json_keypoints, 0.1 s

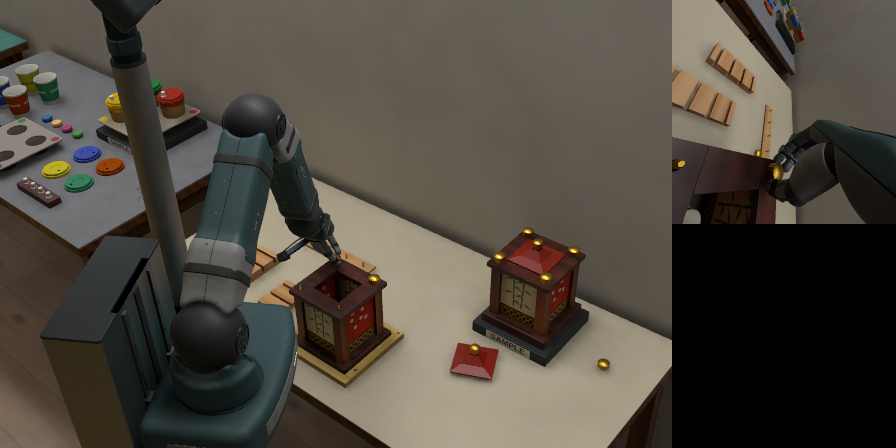R 128 562 188, 37 15 -92, -36 93 0, 21, tips 15 29 124, 24 65 125, 6 64 125. Base. Camera 482 -890 1361, -19 79 -59, 98 18 -7
{"arm": {"points": [84.3, 544.8, 298.3, 135.5, 543.3, 187.9, 120.8, 581.2, 188.0], "thumb": [15.2, 28.9, 124.2], "index": [23.6, 65.0, 125.2], "middle": [6.2, 64.1, 125.2]}, "base": [0.0, 0.0, 0.000]}

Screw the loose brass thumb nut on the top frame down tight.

{"arm": {"points": [93.7, 552.6, 301.5, 134.0, 542.4, 187.2, 123.6, 581.7, 187.2], "thumb": [15.2, 28.0, 124.2], "index": [24.6, 65.0, 125.2], "middle": [6.2, 62.7, 125.3]}}
